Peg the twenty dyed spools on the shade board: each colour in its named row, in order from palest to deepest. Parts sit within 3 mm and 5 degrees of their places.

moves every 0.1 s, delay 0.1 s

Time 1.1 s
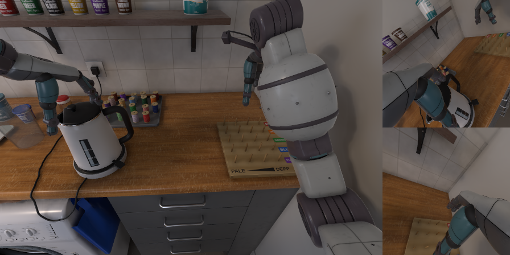C540 R550574387500600499536501593119t521486652i530630654m506630655e579602294 L424569346499600500464499407119t521514652i530370654m506370654e339581271 E521540

hold
R500495500 L500496500
R500485499501500500500e493489499 L500487499501500500500e503496503
R500472499e487479497 L499477499e505489503
R499464499502500499500e484471495 L499469499502500499500e504481503
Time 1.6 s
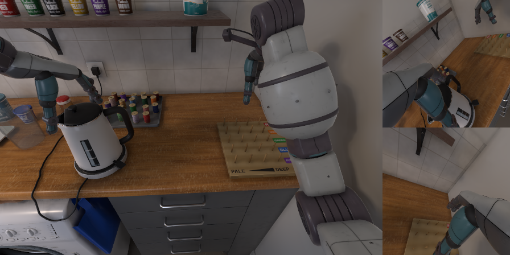C540 R551571389500600500536500593119t521486652i530630654m506630655e577601296 L425567348499600501464501407119t521514652i530370654m506370654e340583273 E521540

R499468499e485471495 L499471498e502477502
R500475499e487474493 L500474499e501478501
R500478500e487475491 L501478500e501477499
R501484501e487478488 L501482501e500478497
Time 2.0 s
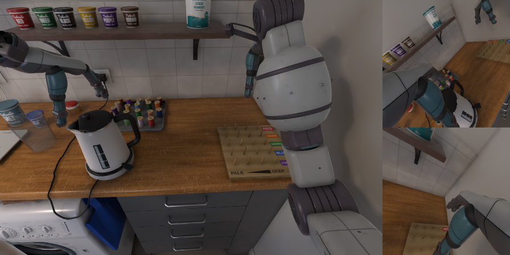C540 R553570395500600501536499593119t521486652i530630654m506630655e575602301 L427567354500600502464502407119t521514652i530370654m506370654e343586280 E521540

R501492501499500500500e486482485 L500488501499500501500e500481495
R500504501498500501500e486491486 L500498502498500501500e501489496
R500510501e491501491 L501504501
hold
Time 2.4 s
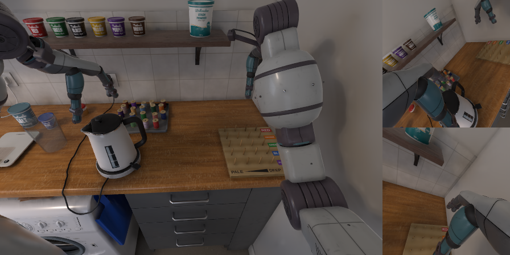C540 R556577403499600499536501593119t521486652i530630654m506630655e573604304 L430573363499600500464499407119t521514652i530370654m506370654e347587287 E521540

L500500501
hold
hold
hold
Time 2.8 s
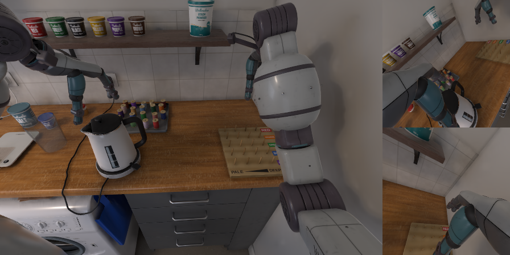C540 R556578403499600499537501593119t521486652i530630654m506630655e572605302 L430573362499600499464499407119t521514652i530370654m506370654e347588286 E521540

Ri498500500m500484500
Ri495500500m500452488
Ri493500499m502431459
Ri494500499m503443442
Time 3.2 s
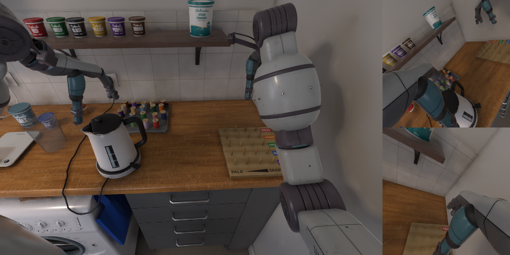C540 R556578403499600499536501593107t521486652i527629653m506598650e572605303 L430573362499600500464499407119t521514652i530370654m506370654e347588286 E521540

Rm503472452
Rm501493476
Rm500499493
hold
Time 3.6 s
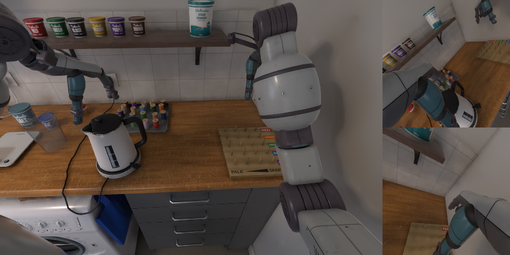C540 R556578403499600499537501593085t521486652i522629653m508555594e572605303 L430573362499600500464499407119t521514652i530370654m506370654e347588286 E521540

hold
B500502501
B499506502
B497512503
B495518505
B494523507
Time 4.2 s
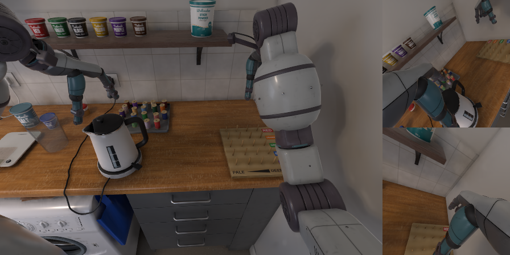C540 R556578403499600499536501593085t521486652i522629653m508555593e571605303 L430573362499600500464499407119t521514652i530370654m506370654e346588286 E521540

R496499500 L497500500 B493528509
B492532510
B491535511
B491537511
